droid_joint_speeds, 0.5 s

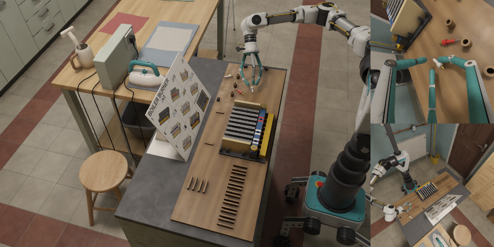R joints 84 58 -79 92 129 -84 100, 540 -195 56, -26 66 -70, 26 -66 -71, 30, tips 0 -22 199, 19 10 200, -19 10 199. Torso joints 304. Base. Camera 321 1094 1202, 29 -60 -74, -93 -36 -7

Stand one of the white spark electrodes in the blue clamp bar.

[-0.06, -0.01, -0.01, 0.00, -0.05, 0.04, -0.05, 0.83, 0.000, 0.000, 0.000, 0.000, 0.000, 0.000, 0.000, 0.000, 0.000, 0.000, 0.000, 0.000, 0.000]
